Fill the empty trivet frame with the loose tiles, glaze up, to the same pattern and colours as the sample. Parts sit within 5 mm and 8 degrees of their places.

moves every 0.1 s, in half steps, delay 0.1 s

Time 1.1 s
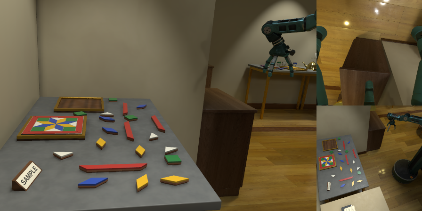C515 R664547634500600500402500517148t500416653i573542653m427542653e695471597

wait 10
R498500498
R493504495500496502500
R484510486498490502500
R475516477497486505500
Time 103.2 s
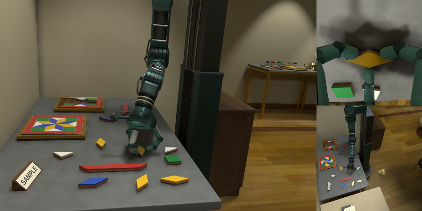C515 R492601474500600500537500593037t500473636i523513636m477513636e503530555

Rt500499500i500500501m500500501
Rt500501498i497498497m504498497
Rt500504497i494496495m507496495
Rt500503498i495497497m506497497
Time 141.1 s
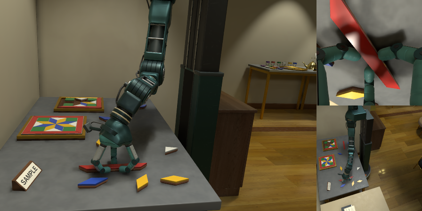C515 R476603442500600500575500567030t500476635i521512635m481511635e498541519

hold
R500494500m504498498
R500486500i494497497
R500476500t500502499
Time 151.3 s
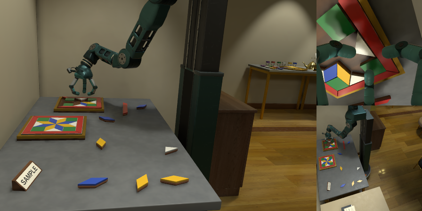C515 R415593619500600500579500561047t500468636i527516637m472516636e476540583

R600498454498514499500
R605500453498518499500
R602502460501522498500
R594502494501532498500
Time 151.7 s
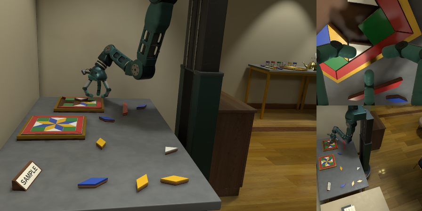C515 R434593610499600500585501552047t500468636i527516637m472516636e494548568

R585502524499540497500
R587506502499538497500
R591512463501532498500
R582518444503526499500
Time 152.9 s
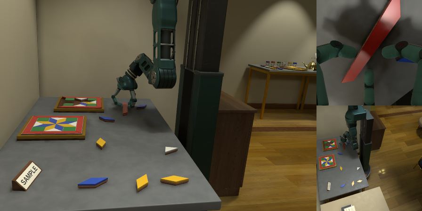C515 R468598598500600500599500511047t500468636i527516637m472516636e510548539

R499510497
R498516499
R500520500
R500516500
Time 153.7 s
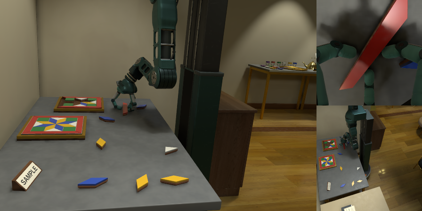C515 R468603598500600500599500511047t500468636i527516637m472516636e510548539

Rt500505500i495497500m505497500
Rt500510500i490495500m509495500
Rt500500499i498499499m501499500
Rt500503499i495497497m505497498
Rt500505497i493496495m507496496
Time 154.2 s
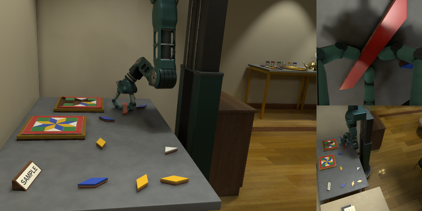C515 R468603598500600500599500511033t500474636i521512635m479512635e510548539

Rt500507497i491495495m509495495
Rt500506498i493496497m507496497
Rt500507498
Rt500507497m504497498
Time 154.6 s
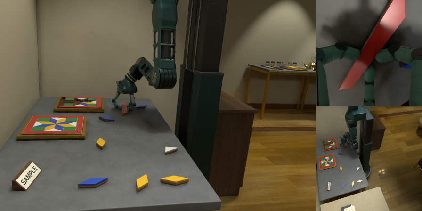C515 R468603598500600500599500511027t500475636i517510634m482510634e510548539

Ri496497498
Ri496497498
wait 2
R500496500
R500488500501500498500
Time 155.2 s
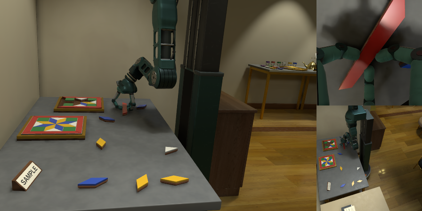C515 R468603598500600500599500511027t500475636i517510634m482510634e510548539

R500478500
R497470501i496496497m503497498
R489470507i496496497m503497498
R478472516i497496497m503497498
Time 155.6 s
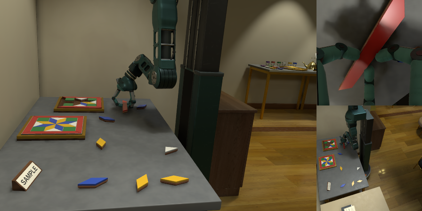C515 R468598598501600500599499511027t500475636i517510635m482510634e510548540

R456478528500498500500i497496497m503497498
R432486538500496500500i497496497m503496498
R410492539499496502500i497496497m503496498
R398498533499496502500t500507496i497496497m502496498
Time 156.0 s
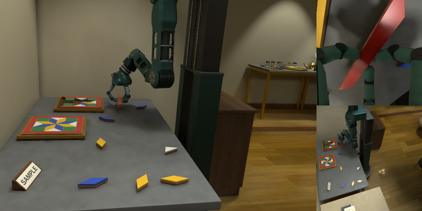C515 R456594605501600500599499513027t500475636i517510635m482510635e505550554

R397500516500496500500i497495497m502496498
R397498493500496500500i497495497m502496498
R408498459499496502500i497495497m502496498
R417500437501494503500i497495497m502496498
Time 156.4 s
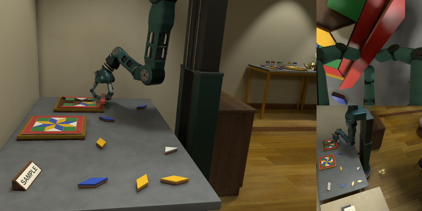C515 R433594606501600500599499516027t500475636i517510635m482510635e495549563

R410500453i497495497m502496498
R396500485499498502500i497495497m502496498
R388500503499498502500i497495497m502496498
R388502505499498502500i497495497m502496498
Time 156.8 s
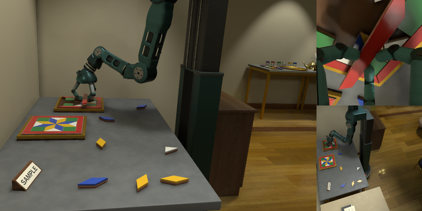C515 R412594598501600500598499519027t500475636i517510635m482510635e482546569

R398504504499498502500i498495497m502496498
R416502501499498502500i498495497m501496498
R441502501i498495497m501496498
R466502502i498495498m501496498
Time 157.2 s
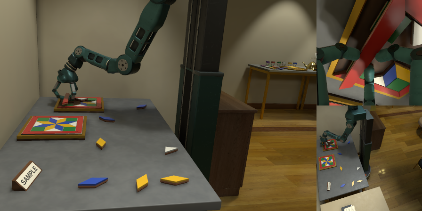C515 R390595599501600500598499520027t500475636i517510635m482510635e466539574

R485500502i498495498m501496499
Ri498495498m501496499
Ri498495498m501496499
Ri498495498m501496498
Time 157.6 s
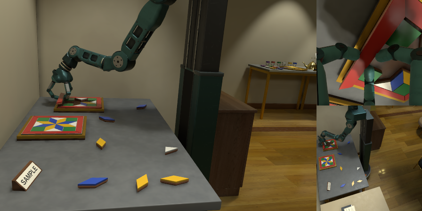C515 R388595599501600500598499520027t500475636i517510635m482510635e465538574

Ri498495498m501496498
R499502502i498495498m501496499
R499506502i498495498m501496499
R499510502i498495498m501495499
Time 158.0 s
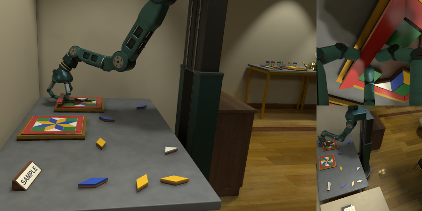C515 R388596599500600500598500520027t500475636i517510635m482510635e465538574

R499510502t500508496i498494498m501495499
R502506501i498494498m500495499
R504502501i499494497m500495498
R504504501i499494497m500495498
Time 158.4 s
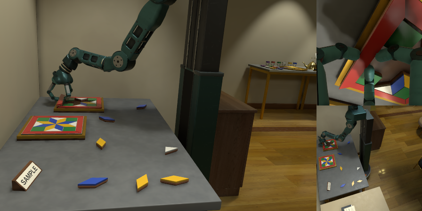C515 R388598599500600500598500520027t500475636i517510635m482510636e465538575

R502506501i499494497m500495498
R503504499i499494498m500495499
R501502498i499494498m500495499
Ri499494498m500495499
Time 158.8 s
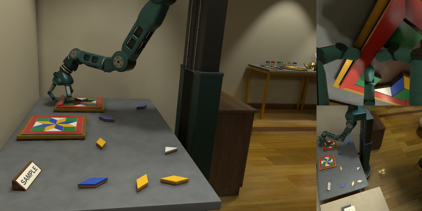C515 R389599600500600500598500520027t500475636i517510635m482510635e465539574

R500500500i499494498m500495498
Ri499494498m500495498
Ri499494498m500495498
Rt500506497i499496498m500497499
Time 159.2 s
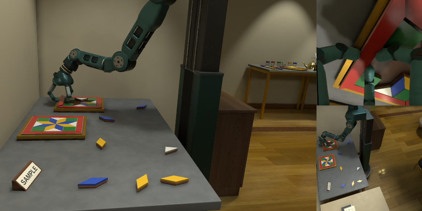C515 R389599600500600500598500520027t500475636i517510635m482510635e465538574

Rt500502499i500499500m500499500
Rt500499500i501500500m499500500
Rt500499500i501501500m499501500
Rt500498500i502501500m498501500
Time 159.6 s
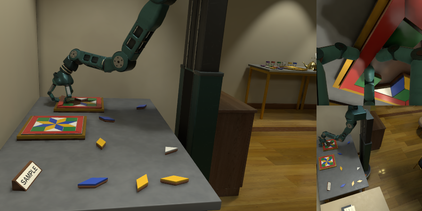C515 R389599600500600500598500520029t500473636i518510635m481511635e465538574

Rt500498500i503501500m497501500
Rt500497500i505503500m495503500
Rt500498500i505503501m495503501
hold
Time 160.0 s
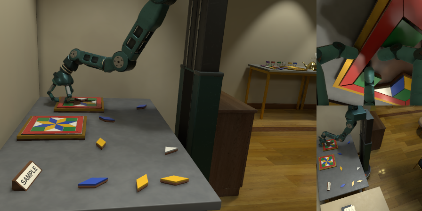C515 R389599600500600500598500520039t500470636i523513636m476514636e465538574

hold
Rt500501500
Rt500501500i501501500
hold
R500498500t500498500i503502500m497501500
R500482500t500497501i503502501m496502501
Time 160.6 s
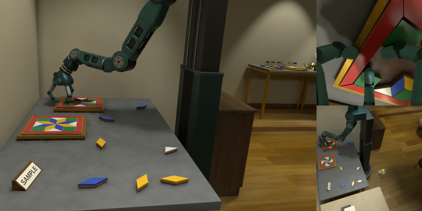C515 R389598600500600500598500520043t500470636i526515636m474515636e465539574

R501468498
R508474488t500498500
R515486473500498500500
R527492448500492500500
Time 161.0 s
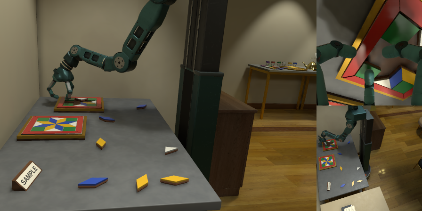C515 R390593597500600500598500521048t500468637i528516637m472516637e467540573

R538494424500488500500
R550498405500486500500
R556500392500482500500
R560500389500478500500
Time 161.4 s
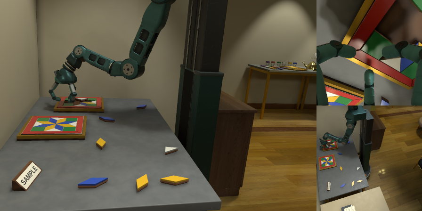C515 R401593577500600500595500532048t500467636i528516637m472516637e480546563

R558500388500476500500
R552502386499474497500
R544502386499472497500
R532502382498470499500
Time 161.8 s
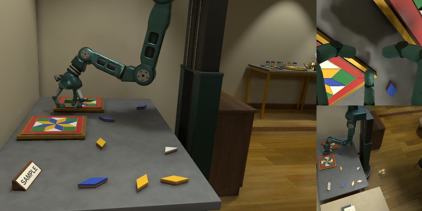C515 R413593548500600501585500552048t500467636i528516637m472516637e492549557

R521500377498468499500
R524500375498466499500
R532500378498466499500
R540500383498466499500
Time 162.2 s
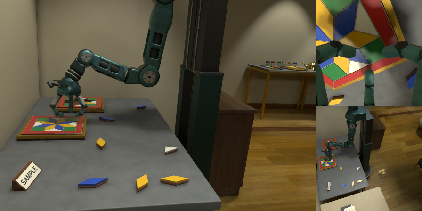C515 R419593525500600501571499570048t500467636i528516637m472516637e494549553

R548500385498466499500
R560500389498466499500
R569502394498466499500
R581506408496468499500
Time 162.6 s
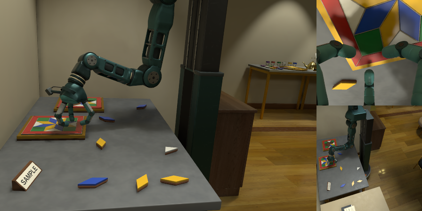C515 R434593498499600501548499588048t500467636i528516637m472516637e495549550

R591512421496468499500
R594518441498470499500
R585524461499476497500
R562522477499484497500
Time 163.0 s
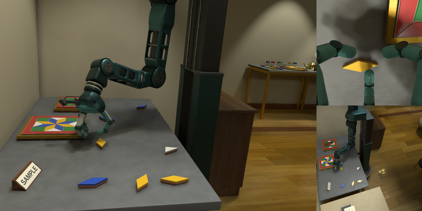C515 R452597487500600501531500595048t500467636i528516637m472516637e500550552

R538516487498490499500
R516508495
hold
R500500500
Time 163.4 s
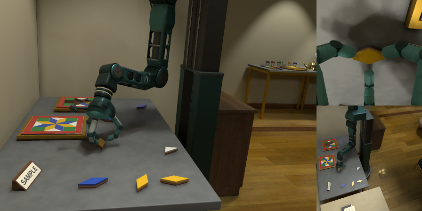C515 R457599485500600500527500596048t500467636i528516637m472516637e502550554

hold
R500502500t500503500i498499499m502499499
R500510500t500508500i493496499m507496499
R500518500t500510500i495497500m509495500
R501514498t500506500i496498500m504497500
R501506498t500504500i496498500m504498500
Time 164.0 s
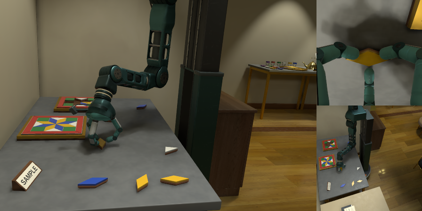C515 R457601485500600500527500596034t500475637i523513636m478513637e502550554

Rt500500499i498499499m503498499
Rt500502497i495497497m506496497
Rt500505496i492495495m510495495
hold
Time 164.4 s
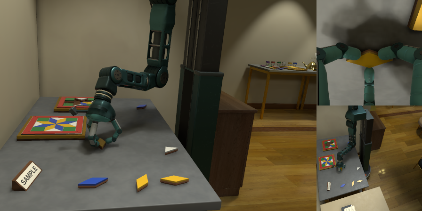C515 R457601485500600500527500596034t500475636i522513636m478513636e502550554

hold
R500496500
R500490500
R500480500t500504498i493496496m508495496
R497472501t500502499i495498497m507496496
